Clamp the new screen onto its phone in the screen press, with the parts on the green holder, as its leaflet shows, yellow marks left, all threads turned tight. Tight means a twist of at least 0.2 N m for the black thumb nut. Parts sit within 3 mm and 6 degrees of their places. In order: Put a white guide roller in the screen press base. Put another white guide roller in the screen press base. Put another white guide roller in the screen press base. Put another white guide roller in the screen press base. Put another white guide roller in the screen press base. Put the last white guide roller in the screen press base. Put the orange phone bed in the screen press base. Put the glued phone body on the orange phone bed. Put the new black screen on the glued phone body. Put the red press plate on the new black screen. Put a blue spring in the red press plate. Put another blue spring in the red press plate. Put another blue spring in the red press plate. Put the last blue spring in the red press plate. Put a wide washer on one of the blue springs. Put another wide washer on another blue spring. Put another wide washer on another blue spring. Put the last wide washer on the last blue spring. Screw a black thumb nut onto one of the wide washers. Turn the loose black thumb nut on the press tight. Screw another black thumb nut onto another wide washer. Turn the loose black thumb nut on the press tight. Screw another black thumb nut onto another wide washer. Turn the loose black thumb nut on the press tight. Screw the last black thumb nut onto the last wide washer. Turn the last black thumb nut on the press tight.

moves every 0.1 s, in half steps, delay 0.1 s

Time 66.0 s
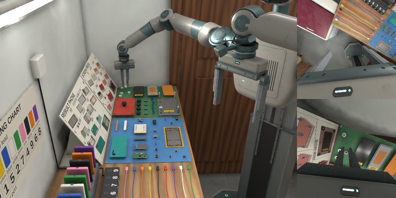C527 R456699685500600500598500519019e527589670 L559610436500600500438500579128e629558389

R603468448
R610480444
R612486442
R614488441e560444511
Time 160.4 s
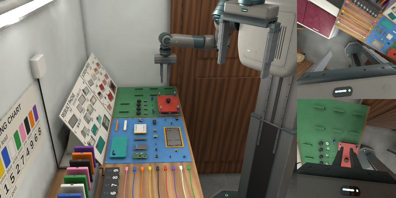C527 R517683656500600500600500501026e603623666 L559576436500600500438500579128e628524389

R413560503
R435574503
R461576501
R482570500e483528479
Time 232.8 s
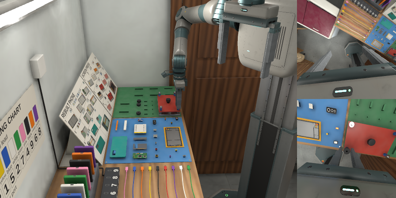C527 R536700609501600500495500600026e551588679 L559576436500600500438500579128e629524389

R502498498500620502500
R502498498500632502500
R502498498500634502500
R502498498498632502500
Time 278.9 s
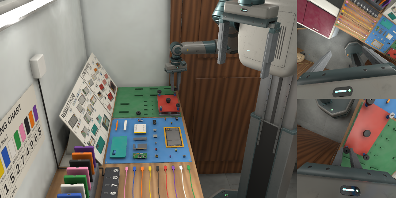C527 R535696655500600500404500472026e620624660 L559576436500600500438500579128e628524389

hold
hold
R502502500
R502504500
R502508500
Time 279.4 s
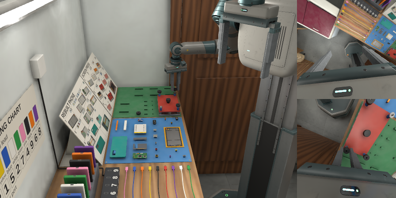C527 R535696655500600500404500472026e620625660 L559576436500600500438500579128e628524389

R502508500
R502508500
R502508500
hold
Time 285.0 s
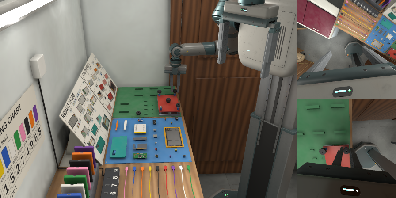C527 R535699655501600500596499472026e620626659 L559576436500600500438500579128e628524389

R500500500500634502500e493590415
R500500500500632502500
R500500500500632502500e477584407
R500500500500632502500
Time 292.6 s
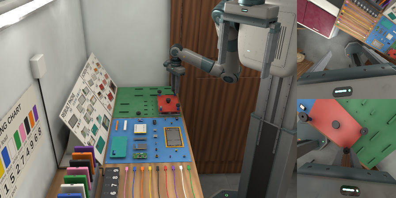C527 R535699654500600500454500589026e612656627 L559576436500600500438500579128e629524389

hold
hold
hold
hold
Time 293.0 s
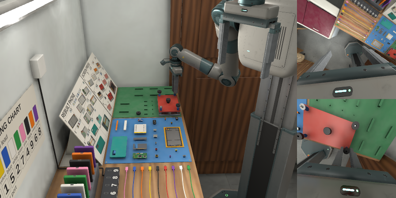C527 R535699655500600500481500598026e609659622 L559576436500600500438500579128e629524389

R503500503500454500510
R503500503500408500509
R502500502500374500500
R502498500500368500500
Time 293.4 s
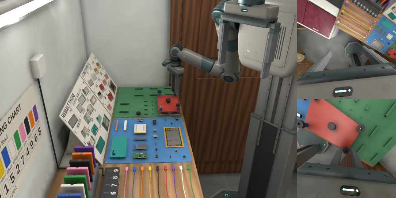C527 R535699655500600500450500587035e612656627 L559576436500600500439500579128e628524389

R502498500500366500500
R502498500500366500500
R502498498498364500500
R502498498498364500500
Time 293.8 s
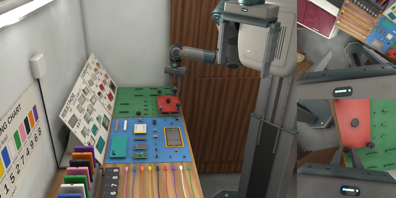C527 R535699655501600501402500522035e619642644 L559576436500600500438500579128e628524389

R502498500498366500500
R502498500498366500500
R502498500498368500500
R502498500498366500500
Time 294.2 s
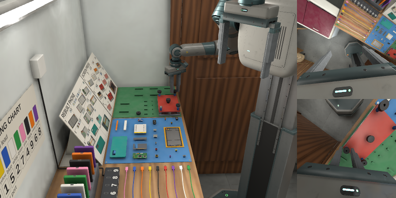C527 R535699655501600501419501441035e619625660 L559576436500600500438500579128e628524389

R502498500498366500500
R502498500498366500500e473416553
R502498502498368500500e479440535
R502498500498368500500e490468519
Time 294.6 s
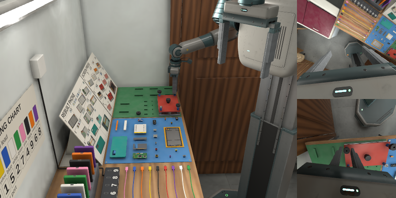C527 R535699655500600501489501401035e615609671 L559576436500600500438500579128e628524389

R502498500498368500500e497488507
R504498499498366500500e500498502
R504498499500366500500e502500500
R502498500500366500500e500502500
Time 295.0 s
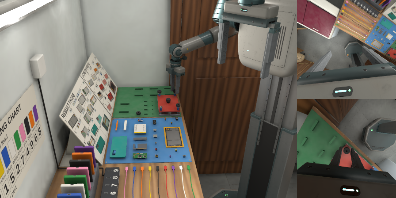C527 R535699655500600500566500425035e613605674 L559576436500600500438500579128e628524389

R502498500500366500500e500500500
R502498502500366500500e500500500
R502498502500366500500e500500500
R502498502500374500500e500502500
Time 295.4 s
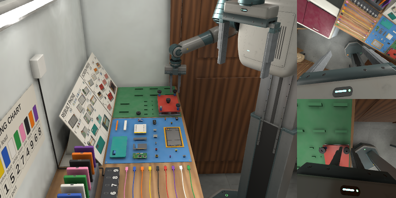C527 R535699655500600500600500499035e613605674 L559576436500600500438500579128e628524389

R502498500500414500500
R504498499500464500487e502504498
R502498500500534500500
R502498500500588500500e528564459
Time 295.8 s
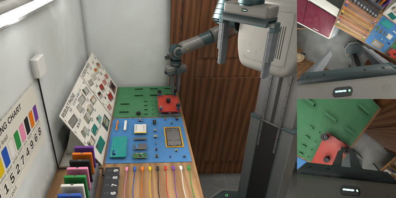C527 R535699655500600500590500543025e613605674 L559576436500600500438500579128e628524389

R502500500500622500500
R502500500500632500497
R502500500500634502500e523594431
R502500500500634502500
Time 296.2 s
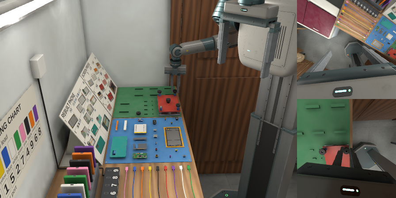C527 R535699655501600500596499473025e618617666 L559576436500600500438500579128e628524389

R500500500500634502500e510596420
R500500500500634502500
R500500500500636502500e493590413
R500500500500636502500
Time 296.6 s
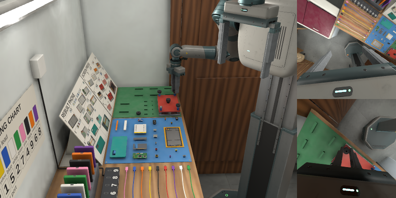C527 R536699655501600500535500406025e620637649 L559576436500600500438500579128e628524389

R498500500500636502500e477586407
R498500502500634502497
R498500502500630502497e460576405
R498500502500626502497e467554427
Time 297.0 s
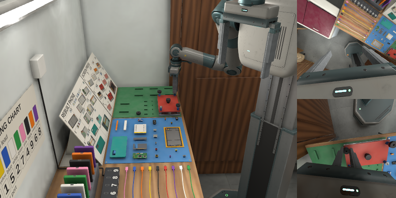C527 R536699654500600500463500407025e616649637 L559576436500600500438500579128e628524389

R498500502500624502497e481528461
R499500504500622500497e493510485
R501500504500622500497e497502497
R501500504502622500500e500500500
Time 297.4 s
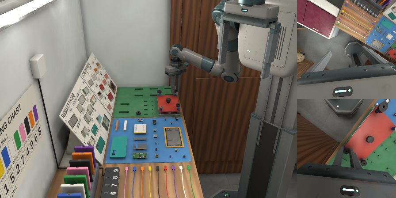C527 R535699654500600499409500458025e612655628 L559576436500600500438500579128e628524389

R501500504502622500500e500502498
R501500504502622500500e500500500
R501500504500624500500e500500500
R503500503500624500497e498500500
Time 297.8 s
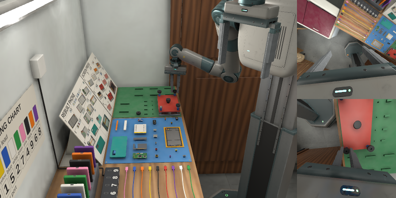C527 R535699654500600500405500532025e612656627 L559576436500600500438500579128e629524389

R503500503500622500497e497504495
R503500503502622500500e494506493
R503500503502620500497e482518473
R503500503500588500500
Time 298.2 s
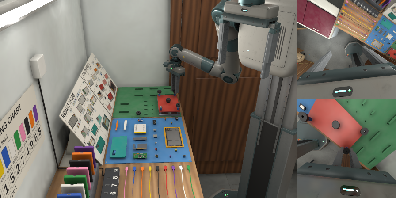C527 R535699654500600500454500589025e611656626 L559576436500600500438500579128e629524389

R505500503500546500500
hold
hold
R505500503500500500497
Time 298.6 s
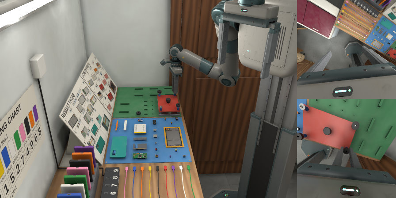C527 R535699655500600500482500598025e609659622 L559576436500600500438500579128e629524389

R505500503500498498510
R505500503500462498500
R502500502500416500500
R500498502500382502500
R500498500500370502500
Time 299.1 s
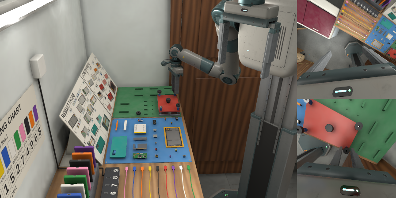C527 R535699655500600500453500588035e614653631 L559576436500600500439500579128e628524389

R502498500500366500500
R502498498498366500500
R500498500498366500500
R500498500498366500500
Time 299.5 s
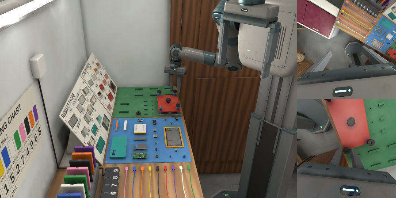C527 R535699655501600501406500535035e618642644 L559576436500600500438500579128e628524389

R502498500498366500500
R502498500498366500500
R502498500498366500500
R502498500498366502500
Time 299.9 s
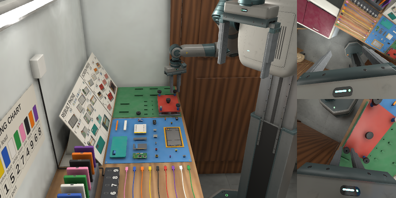C527 R535700655501600501411501454035e619626659 L559576436500600500438500579128e628524389

R502498500498366500500
R502498500498368500500
R502498500498368500500e474434541
R504498499498368500500e488464521
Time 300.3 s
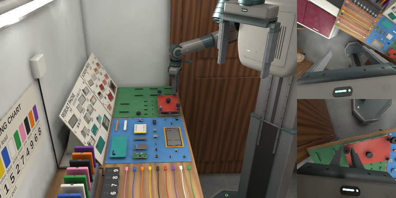C527 R535700655500600501475501403035e615610671 L559576436500600500438500579128e628524389

R502498500498366500500e497488507
R502498502498366500500e500498502
R502498502500366500500e500500500
R502498502500366500500e500500500
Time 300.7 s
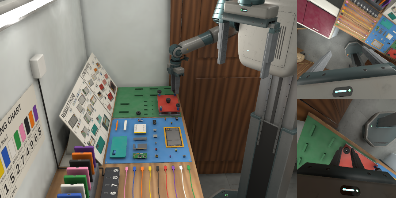C527 R535700655500600500554500416035e613605674 L559576436500600500438500579128e628524389

R502498500500366500500e500500500
R502498500500366500500e500502500
R502498500500366500500e500502500
R504498499500370500500e500500500
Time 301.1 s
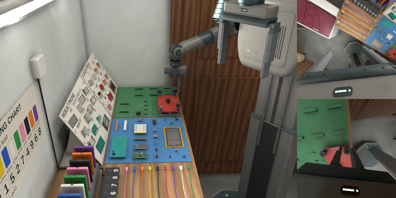C527 R535700655500600500599500484035e613605674 L559576436500600500438500579128e628524389

R504498499500404500500e500500500
R504498499500452500487
R502498500500520500500
R502498502500580500500
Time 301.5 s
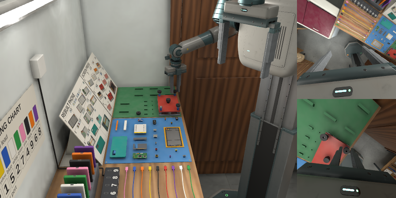C527 R535700655500600500590500544026e613605674 L559576436500600500438500579128e628524389

R502498502500618500500e531580448
R502498502500630500495
R502498502500634500500e523594431
R500500500500634502500
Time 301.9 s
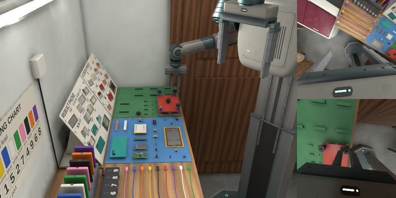C527 R535699655501600500599499487026e618617666 L559576436500600500438500579128e628524389

R500500500500634502500e511594422
R500500500500634502500
R500500500500634500500e495590415
R500500500500634500500
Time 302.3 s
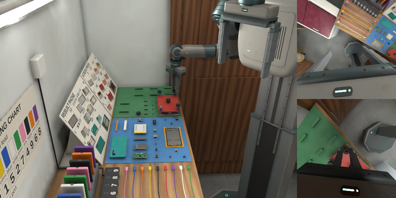C527 R535699655500600500556500417025e620633653 L559576436500600500438500579128e628524389

R498500500500634500500e477586407
R498500502500632502500
R498500502500630502500e462578406
R498500502502626502500e464560424
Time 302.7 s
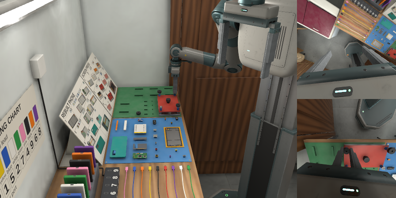C527 R536699655500600499477500403025e617648637 L559576436500600500438500579128e628524389

R498500502502624500500e478532458
R498500502500622500500e490510484
R501500504500622500500e496504493
R501500504500620500500e496506493
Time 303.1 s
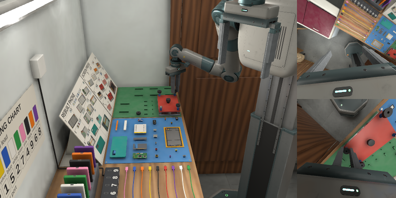C527 R535699654500600500415500447025e612655628 L559576436500600500438500579128e628524389

R501500504502620500500e500502500
R501502504502622500500e500500502
R501502504502622500500e503496505
R503502503500622500500e500500502
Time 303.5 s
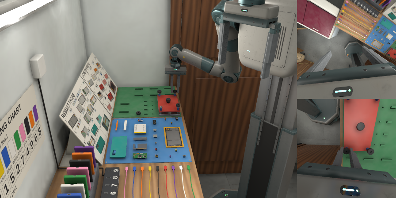C527 R535699654500600500402500520025e612656627 L559576436500600500438500579128e629524389

R503502503500620500500e498502498
R503502503500622500500e490512484
R503502503500620500500e484516473
R503502503500596500500
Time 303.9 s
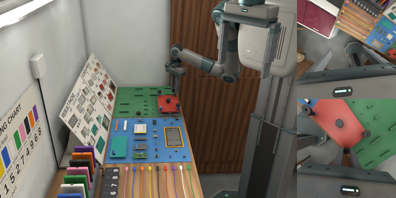C527 R535699654500600500451500587025e610657625 L559576436500600500438500579128e629524389

R505502503500554500500
hold
hold
hold
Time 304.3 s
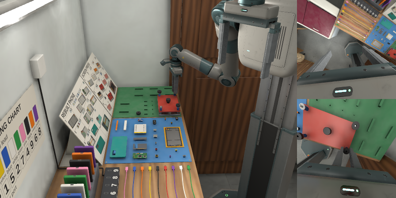C527 R535699655499600500482500598025e609659622 L559576436500600500438500579128e628524389

R505500503500454498510
R503500503502406498500
R503500503502374500500
R502500502500366500500
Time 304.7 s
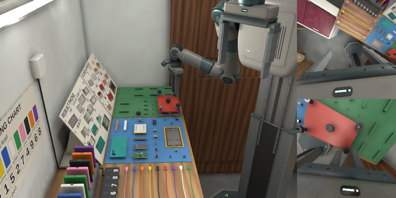C527 R535700655500600500459500591035e612656627 L559576436500600500438500579128e628524389

R502498500498364500500
R500498498498364500500
R500498498498364500500
R500498500498364502500
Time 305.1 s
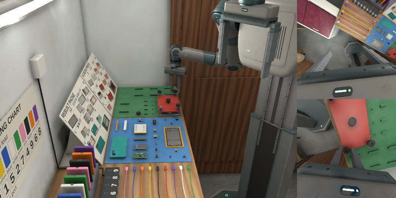C527 R535700655501600501405501532035e618642644 L559576436500600500438500579128e628524389

R502498500498364500500
R502498500498366500500
R502498500498366500500
R502498500498368500500
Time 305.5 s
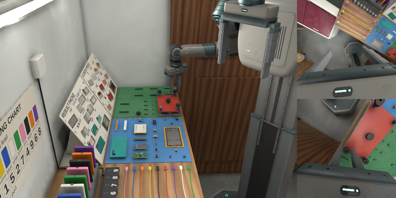C527 R535700655501600501419501441035e619622663 L559576436500600500438500579128e628524389

R502498500498366500500
R502498500498366500500
R502498500498366500500e476436540
R504498499498368500500e490468519
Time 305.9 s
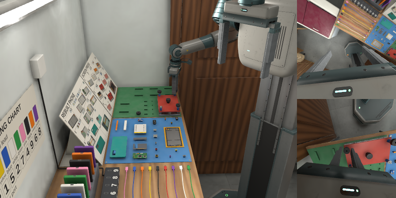C527 R535700655500600501479501402035e615609671 L559576436500600500438500579128e628524389

R504498499498368500500e499492504
R504496501498368500500e502498500
R502498502500366500500e500500500
R502498500500366500500e500502500
